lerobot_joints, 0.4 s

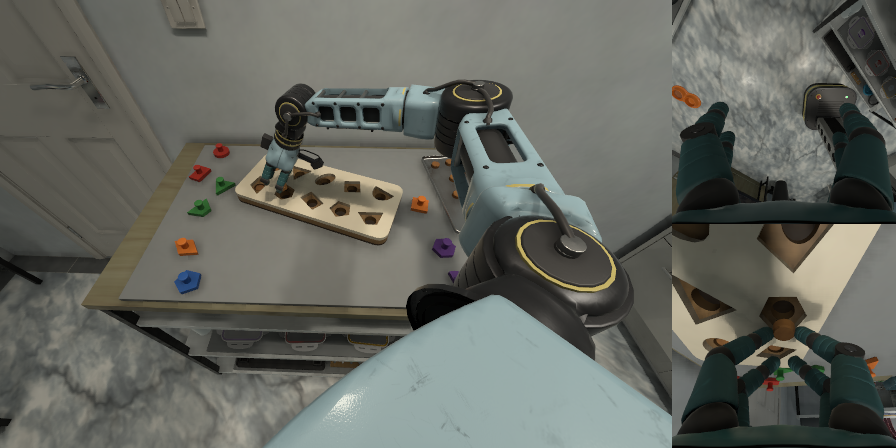R joints 88 58 -97 85 -87 60 81, 590 -292 81, 31 21 -93, -57 82 0, 20, tips 18 -18 131, 19 18 131, -19 12 130, -19 -12 130. L joints 150 86 -129 109 -80 109 -67, 382 421 247, 0 0 -100, 0 -100 0, 112, tips 19 66 131, 19 -66 131, -19 -66 131, -19 66 131. Torso joints 672. Base. Head -43 51. Camera 108 -52 546, 46 -43 -78, -68 -73 0
{"right_j1.pos": 88.0, "right_j2.pos": 57.6, "right_j3.pos": -96.7, "right_j4.pos": 85.0, "right_j5.pos": -87.2, "right_j6.pos": 59.8, "right_j7.pos": 81.5, "right_grip.pos": 18, "right_thumb_x.pos": 18.4, "right_thumb_y.pos": -17.9, "right_thumb_z.pos": 130.8, "right_index_x.pos": 18.6, "right_index_y.pos": 18.2, "right_index_z.pos": 131.0, "right_middle_x.pos": -18.6, "right_middle_y.pos": 12.1, "right_middle_z.pos": 129.6, "right_ring_x.pos": -18.6, "right_ring_y.pos": -12.0, "right_ring_z.pos": 129.5, "left_j1.pos": 150.4, "left_j2.pos": 86.4, "left_j3.pos": -129.2, "left_j4.pos": 109.1, "left_j5.pos": -79.7, "left_j6.pos": 108.7, "left_j7.pos": -66.9, "left_grip.pos": 100, "left_thumb_x.pos": 18.6, "left_thumb_y.pos": 66.1, "left_thumb_z.pos": 131.0, "left_index_x.pos": 18.6, "left_index_y.pos": -66.0, "left_index_z.pos": 131.1, "left_middle_x.pos": -18.6, "left_middle_y.pos": -66.0, "left_middle_z.pos": 131.1, "left_ring_x.pos": -18.6, "left_ring_y.pos": 66.1, "left_ring_z.pos": 131.0, "t1.pos": 671.6, "forward.pos": 0.0, "left.pos": 0.0, "turn_left.pos": 0.0, "pan.pos": -43.1, "tilt.pos": 51.1}

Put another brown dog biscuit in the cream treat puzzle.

{"right_j1.pos": 85.8, "right_j2.pos": 57.4, "right_j3.pos": -97.2, "right_j4.pos": 84.2, "right_j5.pos": -87.9, "right_j6.pos": 57.3, "right_j7.pos": 80.9, "right_grip.pos": 4, "right_thumb_x.pos": 18.4, "right_thumb_y.pos": -14.8, "right_thumb_z.pos": 129.8, "right_index_x.pos": 18.6, "right_index_y.pos": 13.0, "right_index_z.pos": 129.2, "right_middle_x.pos": -18.6, "right_middle_y.pos": 12.9, "right_middle_z.pos": 129.9, "right_ring_x.pos": -18.6, "right_ring_y.pos": -12.4, "right_ring_z.pos": 129.5, "left_j1.pos": 150.4, "left_j2.pos": 86.4, "left_j3.pos": -129.2, "left_j4.pos": 109.0, "left_j5.pos": -79.7, "left_j6.pos": 108.7, "left_j7.pos": -66.9, "left_grip.pos": 100, "left_thumb_x.pos": 18.6, "left_thumb_y.pos": 66.1, "left_thumb_z.pos": 131.0, "left_index_x.pos": 18.6, "left_index_y.pos": -66.0, "left_index_z.pos": 131.1, "left_middle_x.pos": -18.6, "left_middle_y.pos": -66.0, "left_middle_z.pos": 131.1, "left_ring_x.pos": -18.6, "left_ring_y.pos": 66.1, "left_ring_z.pos": 131.0, "t1.pos": 671.6, "forward.pos": 0.1, "left.pos": 0.2, "turn_left.pos": 0.0, "pan.pos": -43.1, "tilt.pos": 51.1}
